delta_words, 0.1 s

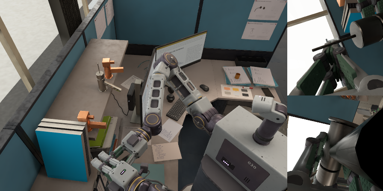R -116 708 339, -64 11 -76, 77 0 -64, 41. L -145 608 318, -75 20 62, 16 98 -13, 0. Camera 837, -1 71 71, 100 1 0

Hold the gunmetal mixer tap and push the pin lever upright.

R up 1 tipaway 0 close 10 L right 4 away 3 tipaway 0
